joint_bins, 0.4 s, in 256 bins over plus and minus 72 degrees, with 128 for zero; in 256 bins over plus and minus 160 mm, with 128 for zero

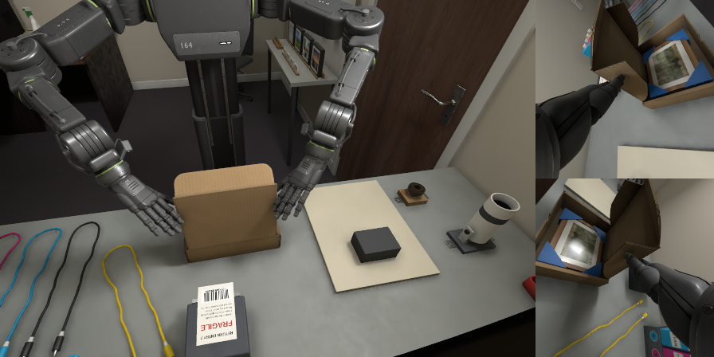R joints 70 45 -87 83 83 -45 -25, 587 -186 162, 7 -14 -99, 52 85 -8, 25, tips 51 86 62, 21 121 81, 4 126 89, -14 122 81, -34 103 71. L joints 82 42 -105 80 97 -36 -31, 595 179 163, 8 14 -99, -48 87 9, 26, tips 51 -86 61, 22 -119 83, 3 -129 85, -15 -122 82, -34 -103 72. Torso joints 880. Base. Camera 1018 5 650, -72 15 -68, 20 98 0

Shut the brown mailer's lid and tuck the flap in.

111 138 131 152 59 140 169 77 125 129 128 129 128 128 128 128 128 128 128 128 128 128 128 112 140 134 153 38 137 188 77 126 128 129 128 127 127 128 128 128 128 128 128 128 128 128 130 128 128 128
